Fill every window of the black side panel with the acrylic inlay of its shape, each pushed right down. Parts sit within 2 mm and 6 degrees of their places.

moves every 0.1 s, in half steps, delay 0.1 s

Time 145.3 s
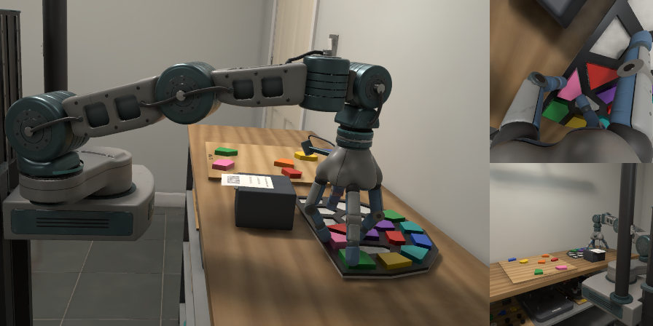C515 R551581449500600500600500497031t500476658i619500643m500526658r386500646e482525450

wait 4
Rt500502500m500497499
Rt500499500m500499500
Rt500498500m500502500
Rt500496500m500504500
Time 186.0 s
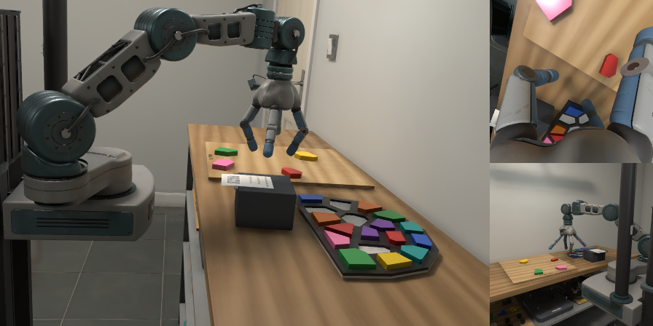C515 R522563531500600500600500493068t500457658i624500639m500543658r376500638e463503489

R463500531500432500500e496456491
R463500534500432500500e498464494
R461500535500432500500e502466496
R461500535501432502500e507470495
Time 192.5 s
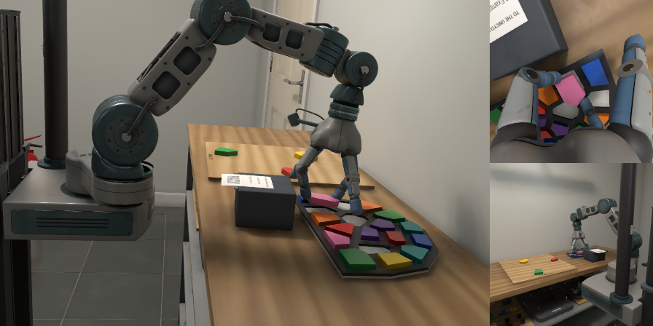C515 R549577491487599494590515542056t500463658i614500647m500538657r386500646e490494477

R502506499
R502508499
R500510500
R498510501
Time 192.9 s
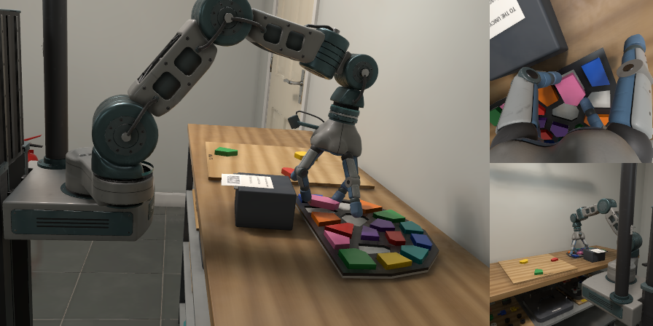C515 R549579491487599494590515542056t500463658i614500647m500538657r386500646e491494477

R500510500
hold
hold
hold
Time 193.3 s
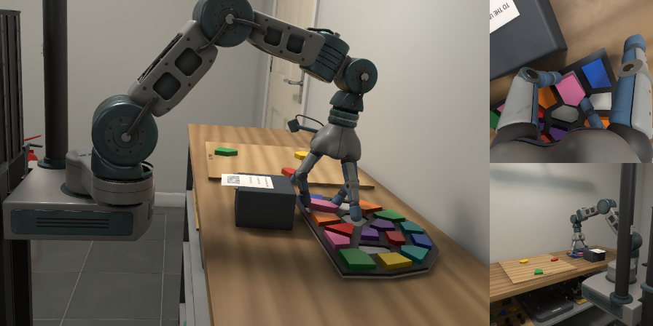C515 R549580491487599494590515542056t500463657i614500646m500538657r386500646e491495477

Rt500502499i501500499m500496499
Rt500501500i501500500m500499500
Rt500499500m500501500
Rt500497500i499500500m500503500
Rt500497500m500503500
Rt500497500i501500499m500502500r498500499
hold
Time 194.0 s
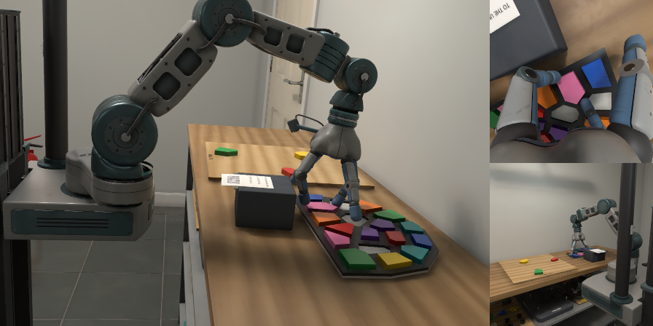C515 R549580491487599494590515542061t500460658i613500647m500540658r386500646e491495477

R500494500i502500499
R504486502500502497500
R527486510505502489500i504500497r497500497
R547490518509500481500i506500495r495500496
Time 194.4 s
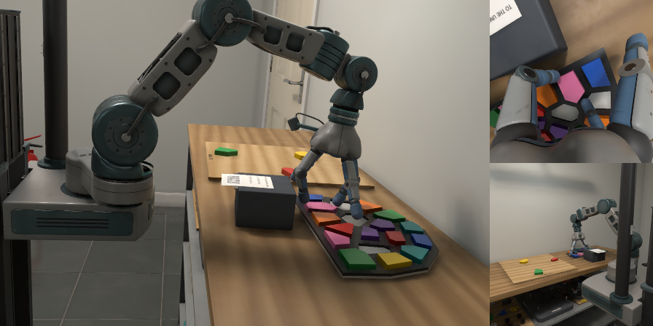C515 R550578491488599495590513541063t500459658i616500645m500541658r384500645e491494477

R545498515509500481500i506500495r495500495
R529504509505500487500i505500496r495500495
R512510504503500493500i503500497
R504516502
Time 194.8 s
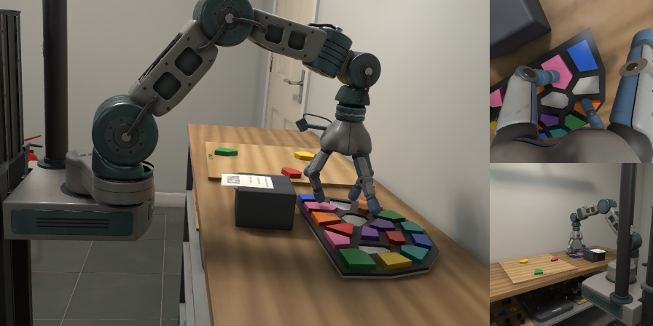C515 R558578494499600500591501542063t500459658i622500640m500541658r378500640e491495476

R500512500r499500499
Ri501500499r499500499
hold
hold
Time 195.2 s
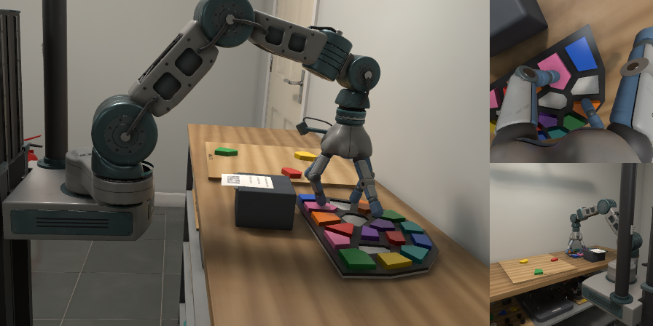C515 R558580494499600500591501542063t500459657i624500639m500541658r376500639e492495477

R496478505t500497500m500503500
R490454517502502499500t500496500e479492498
R471446545502506499500t500498500m500502500
R452454571500508500500
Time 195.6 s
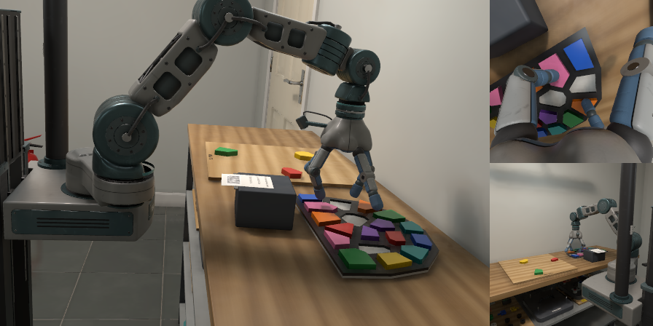C515 R558575496500600500591500541067t500457657i624500638m500543658r376500638e490494477

R439474594500510500500
R435490605500514500500
R433498606500516500500
R431500607501514502500
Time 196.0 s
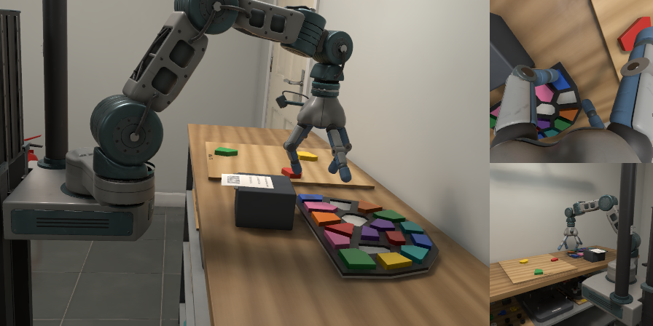C515 R545569515501600500594499533068t500456657i624500638m500543658r376500638e482490482

R431500607501516502500
R433500606501516502500
R433500606501516502500e493508542
R431500607500518500500
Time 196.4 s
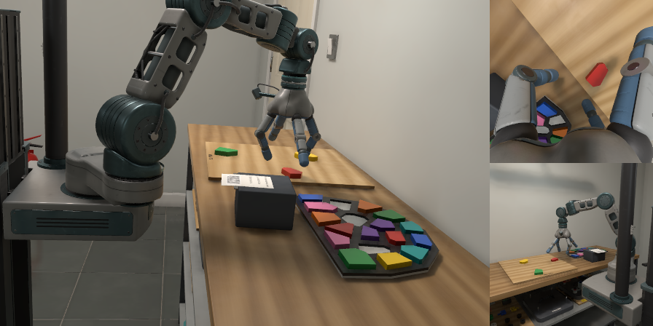C515 R531569538500600500598500522068t500456657i624500638m500543658r376500638e479488490

R430500606500518500500
R433500606501516502500
R433500606501514502500
R432500605503514500500
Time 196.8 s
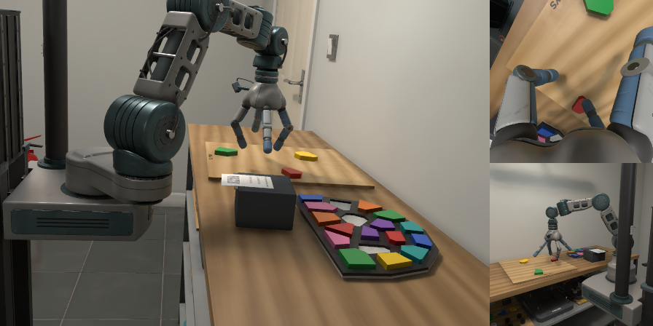C515 R516569561500600499600500509068t500456657i624500638m500543658r376500638e478490501

R435502602502514499500
R441502593500512500500
R451514579501508502500e500524559
R461526562503506500500e497526548
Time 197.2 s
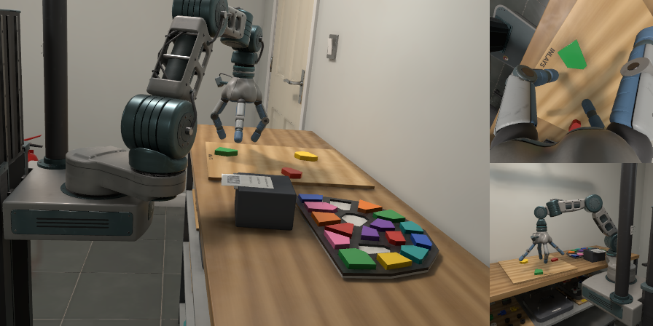C515 R500569585500600499600500498068t500456657i624500638m500543658r376500638e478494519

R477534536
R489536515
R498524501
R502508499500500500500
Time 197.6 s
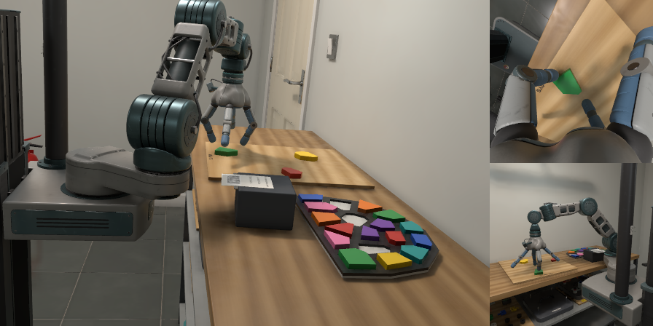C515 R496576592500600500600500496068t500456657i624500638m500543658r376500638e478497524

hold
hold
R500506500
R500514500
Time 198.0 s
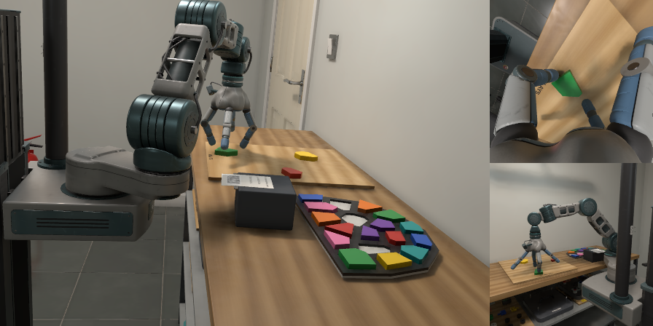C515 R496577592500600500600500495068t500456657i624500638m500543658r376500638e478497524

R500516500
R500514500
R499512498
hold
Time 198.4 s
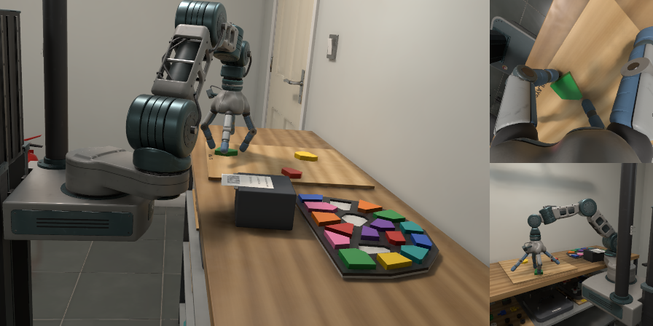C515 R496580592500600500600500496068t500456657i624500638m500543658r376500638e478498524

R500502500
hold
Rt500505500m500495500
hold
Rt500505500m500495500
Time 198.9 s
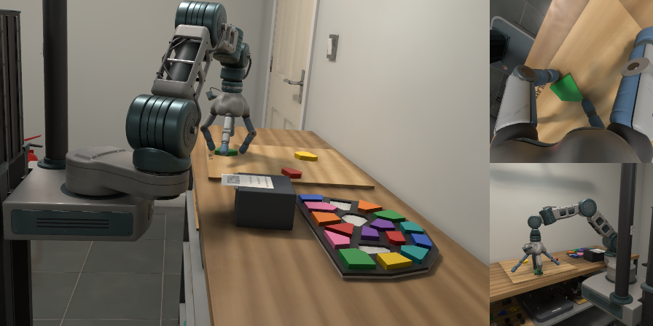C515 R496581592500600500600500496063t500459657i624500638m500541658r376500638e478498525

Rt500505500m500495500
Rt500501499m500497499
Rt500502499i498500502m500495498r504500503
Rt500503499i496500503m500494498r505500505
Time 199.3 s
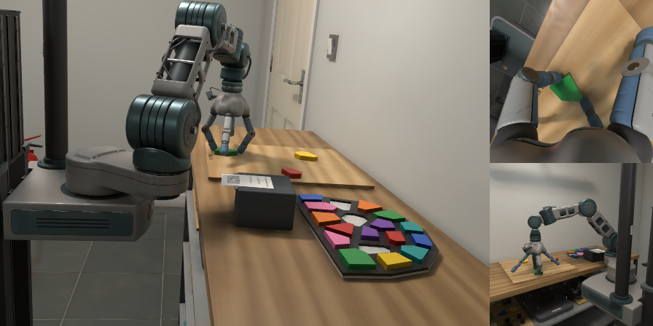C515 R496580592500600500600500496057t500462657i624500638m500538658r376500638e478498525

Ri496500504m500495499r507500506
Ri496500504m500496499r506500505
Ri494500504r503500502
Ri498500502r502500502
